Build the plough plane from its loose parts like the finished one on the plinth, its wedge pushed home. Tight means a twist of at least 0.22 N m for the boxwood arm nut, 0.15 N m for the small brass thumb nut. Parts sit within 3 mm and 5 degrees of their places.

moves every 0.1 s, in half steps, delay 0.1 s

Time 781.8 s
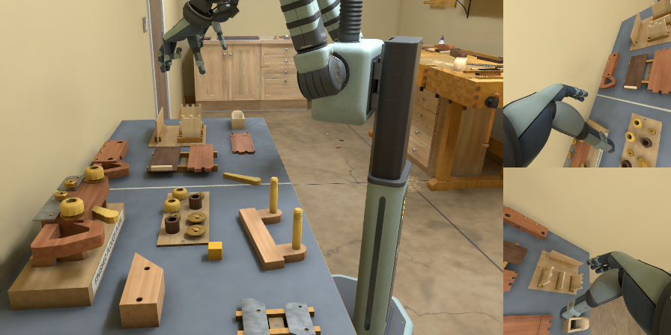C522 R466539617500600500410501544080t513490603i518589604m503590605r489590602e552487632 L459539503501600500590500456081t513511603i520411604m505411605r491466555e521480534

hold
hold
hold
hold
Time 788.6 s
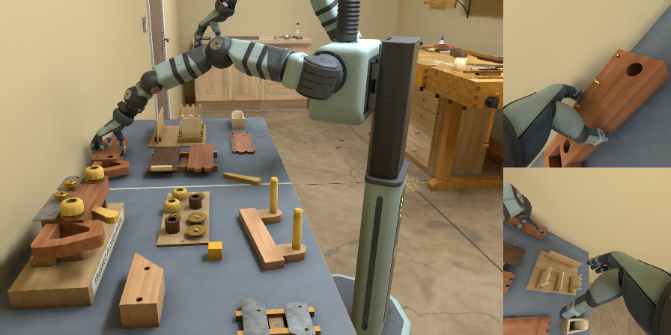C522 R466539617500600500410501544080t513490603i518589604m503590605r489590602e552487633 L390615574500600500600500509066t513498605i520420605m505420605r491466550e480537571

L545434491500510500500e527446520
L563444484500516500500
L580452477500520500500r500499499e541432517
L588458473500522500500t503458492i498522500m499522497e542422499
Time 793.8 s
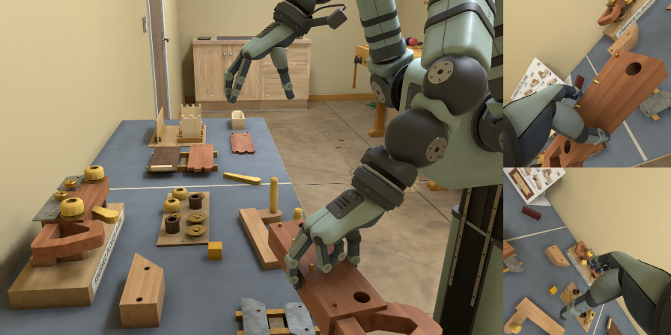C522 R503538429500600500403500477080t513490603i518589604m503590605r489590602e560487495 L523584368500600500596500527066t513499604i519420605m505420605r491464547e574488415

Ri502500500m501500500r501459492
R504498502m502500500r502448467
Rr502463457
Rr502485467
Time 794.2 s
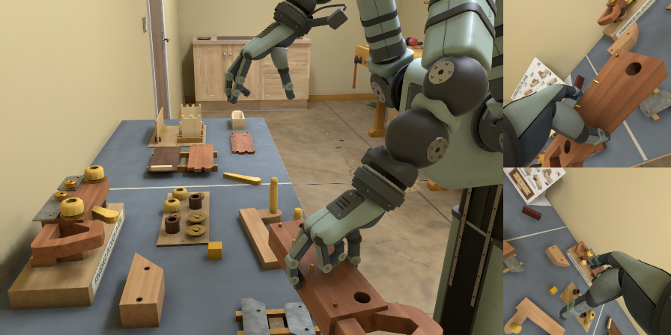C522 R503538429500600500403500477080t513490603i519589604m504590605r490548592e560487494 L523584368500600500596500527066t513499604i519420605m505420605r491464547e574488415

hold
Rr500499494
R502500504t500501500i500496501m500499500r500500495
R496508508t500504501i500493501m500495500
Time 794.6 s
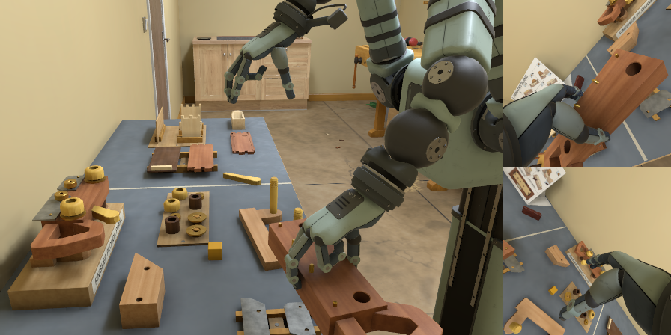C522 R503538429500600500403500477080t513489603i520589604m505590605r492533559e560487494 L523584368500600500596500527066t513499604i519420605m505420605r491464547e574488415

R487518513500498500500t500508501i500490501m500492500
R472536524500494500500t500510501i500490500m500490500
R460554534500492500500t500511500i500490500m500489500 Lt502458492i500521500m500521497
R449568541498492500500t500511500i500496500m500489500
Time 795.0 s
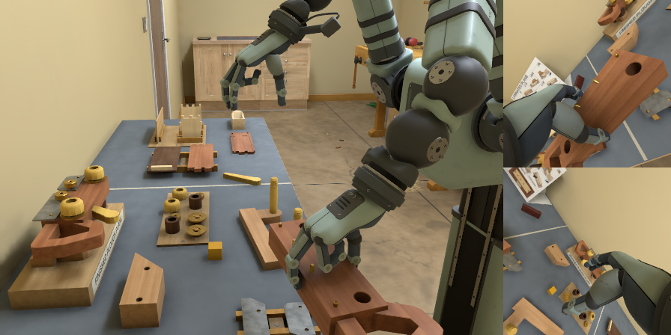C522 R500543431500600500403500475070t513497605i520578606m505582605r492533555e556488497 L523584368500600500596500527066t513499604i519420605m505420605r491464547e574488415

R445574545498492500500t500504500i500496500m500495500
R443576545500490502500t500504500m500496500
R443578545500490502500t500508500i500496500m500497500
R443578545500490500500t500501500i501500500m500499500
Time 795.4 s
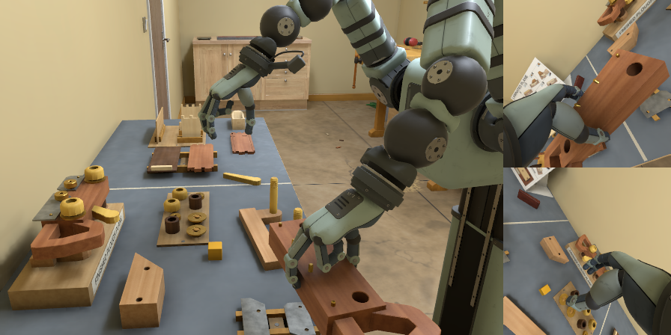C522 R490557438501600500405501470054t513506605i520572605m505573605r492533555e545493505 L523584368500600499596500527066t513499604i520420605m505420605r491464547e574488415

R441578544500490500500t500504500i500497500m500497500
R441576544498490500500t500498500i500501500m501500500
R441576544498490502500m501500500
R443578545500490502500i500501500m500501500
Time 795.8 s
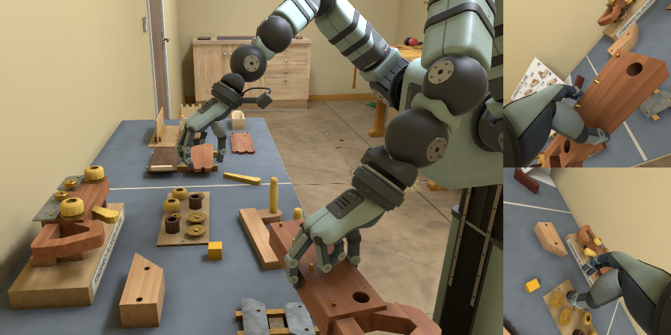C522 R475576449501600500408501462047t513510605i520570605m505570605r492533555e534501512 L523584368500600500596500527066t513499604i520420605m505420605r491464547e574488415

R443578545500492500500
R445574541498492500500e459562519
R449570539500492502500e463564518
R460560532500494502500e473552508
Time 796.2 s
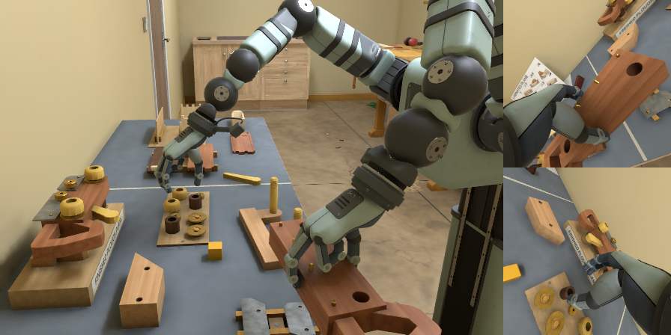C522 R462593458501600500410500456049t513508605i520571605m505570605r492533555e526513517 L523583368500600499596500527066t513499604i520420605m505420605r491464547e574488415

R473546522500496500500
R487528511500496500500
R498514504
R502502502 L504496500
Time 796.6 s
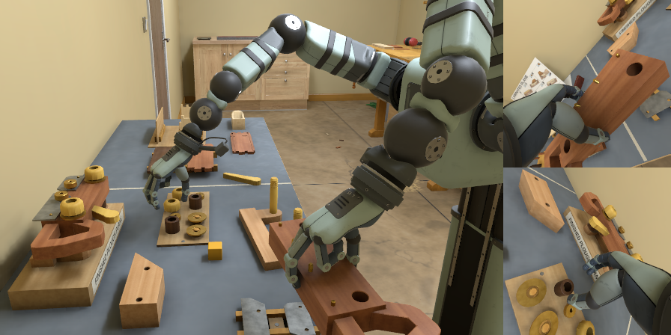C522 R455604463501600500412501453049t513508605i520571605m505571605r492533555e522521518 L523583369500600499596500527066t513499604i520420605m505420605r491464547e574488415

hold
hold
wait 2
R504498500
R506496500
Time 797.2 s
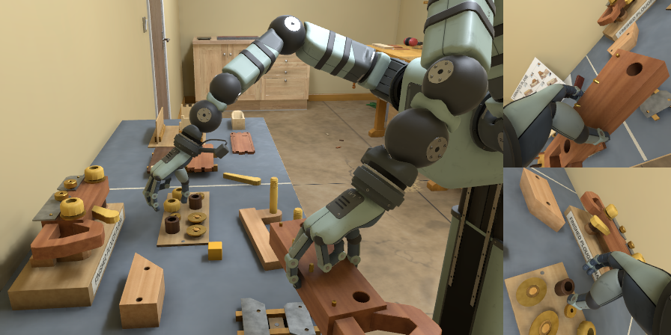C522 R455605463500600500412500452049t513508605i520571605m505571605r492533555e522522518 L523583368500600499596500527066t513499604i520420605m505420605r491464547e574488415

hold
hold
hold
R502506504500502500500
R502516504498504502500
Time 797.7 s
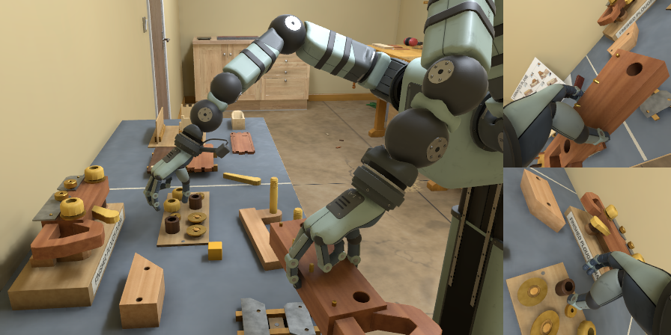C522 R456605463500600500412500452049t513508605i520571605m505571605r492533555e522521518 L523583368500600499596500527066t513499604i520420605m505420605r491464547e574488415

R502530504
R504538504500502500500
R504536502
R502532502t500502500i500499500m500498500
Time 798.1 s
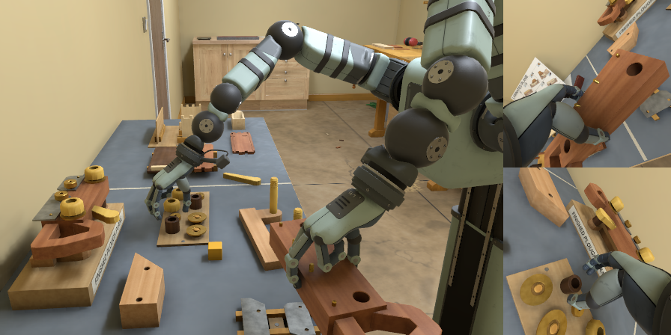C522 R456612463500600500411500454049t513508605i520571605m505571605r492533555e520525518 L523583368500600499596500527066t513499604i520420605m505420605r491464547e574488415

R502522502t500505500i500495500m500495500
R502514502t500509500i500492500m500491500
Rt500511500i500490500m500490500
R504500502500498500500t500511500i500489500m500489500
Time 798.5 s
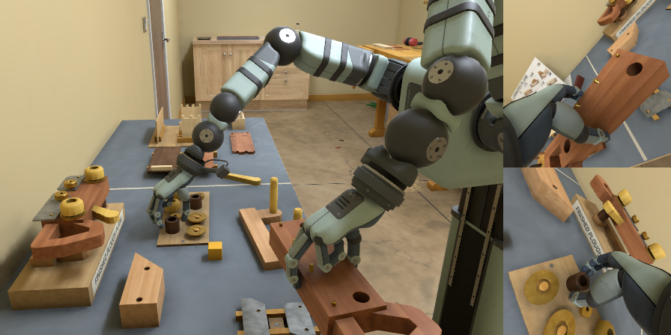C522 R456616464500600500411500454037t513514605i520565606m505564605r492533555e519528517 L523583368500600499596500527066t513499604i520420605m505420605r491464547e574488415

Rt500502500i500496500m500499500
Rt500504499i500497499m500498499
R502500502500498500500t501512497i499495499m500495498r500500498
Rt501517495i499493498m500492497
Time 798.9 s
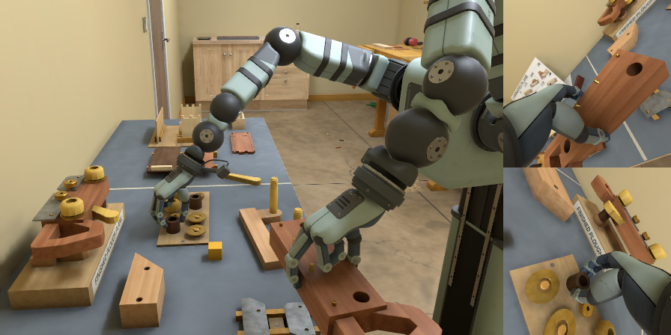C522 R456616464500600500412500453027t513519605i520559605m505559605r492533555e519528517 L523583368500600499596500527066t513499604i520420605m505420605r491464547e574488415

Rt501515496i499492498r500500497
Rt501516496i499490498m499491498
Rr500500498
Rr500500498
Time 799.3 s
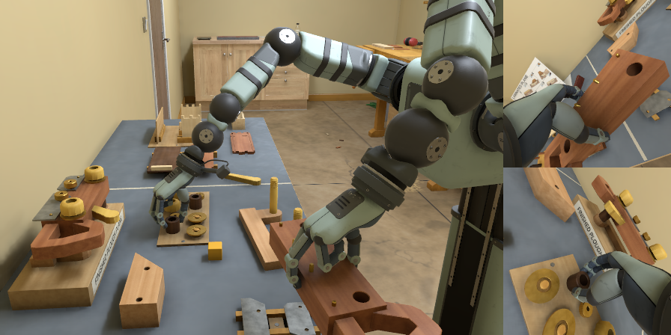C522 R456616464500600500412500453024t513521604i520559605m505558605r492533552e519528517 L523583368500600499596500527066t513499604i520420605m505420605r491464547e574488415

R502496500m500492497r500500498
R502490500
R504480500r500500498
R508464501 Lt503459492i498521500
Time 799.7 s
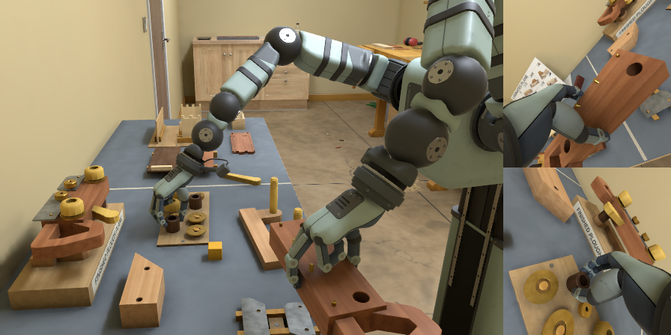C522 R456615463500600500412500453024t513520604i520558606m505557605r492533550e519528517 L523584368500600499596500527066t513499604i520420605m505420605r491464547e574488415

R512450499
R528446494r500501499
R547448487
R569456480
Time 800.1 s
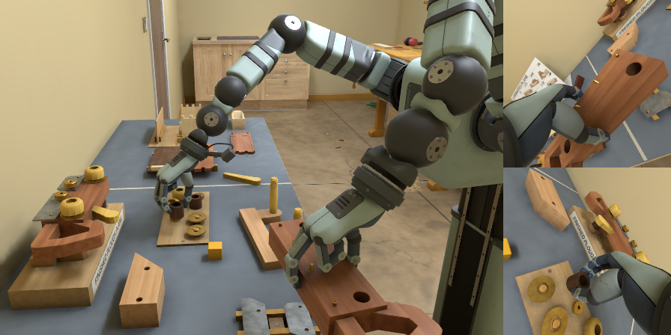C522 R460605462500600500412500453024t513520604i520558606m505557605r492534548e522521519 L523583368500600499596500527066t513499604i519420605m505420605r491464547e574488415

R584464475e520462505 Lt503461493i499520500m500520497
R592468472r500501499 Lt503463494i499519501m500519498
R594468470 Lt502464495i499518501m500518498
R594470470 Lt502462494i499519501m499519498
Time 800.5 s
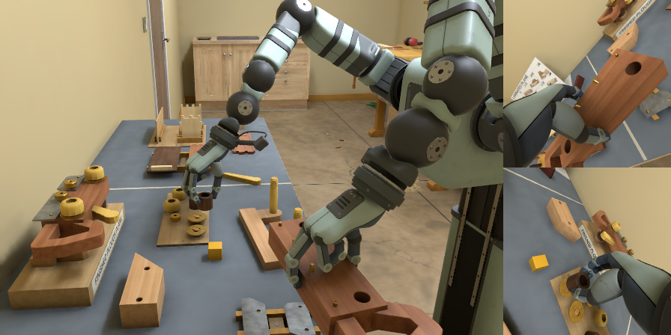C522 R477598456500600500412499453024t513520604i520558606m505557605r492535548e527511520 L523583368500600499596500527066t514499604i519420605m505420605r491464547e574488415

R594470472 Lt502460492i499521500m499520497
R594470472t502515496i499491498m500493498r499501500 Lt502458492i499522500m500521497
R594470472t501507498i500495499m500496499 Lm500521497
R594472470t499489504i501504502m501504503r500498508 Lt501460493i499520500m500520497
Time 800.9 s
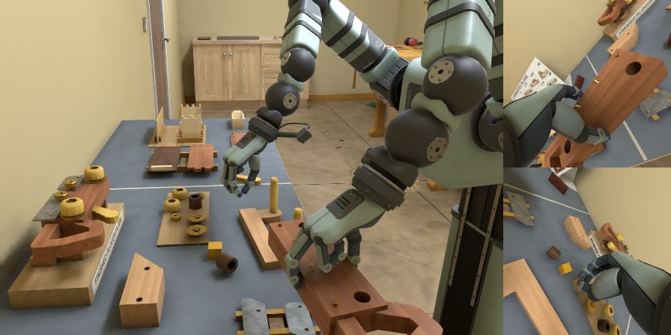C522 R497591449500600500412499453000t514537600i519549603m505549602r491536547e533502516 L523583368500600499596500527066t514498604i520420605m505420605r491464547e574488414

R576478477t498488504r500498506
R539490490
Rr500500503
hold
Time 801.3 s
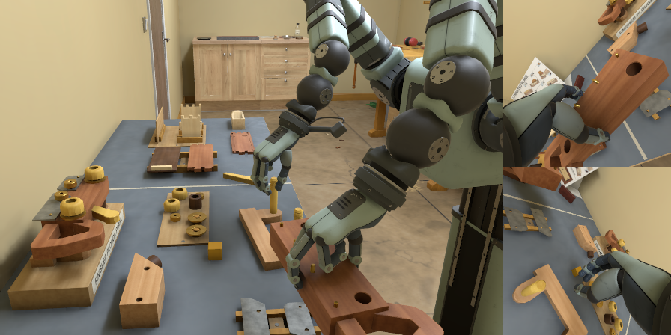C522 R510588445499600500412499453014t512526604i520553606m506553605r491534553e539497510 L523583368500600500596500527066t513499604i520420605m505420605r491464547e574488414

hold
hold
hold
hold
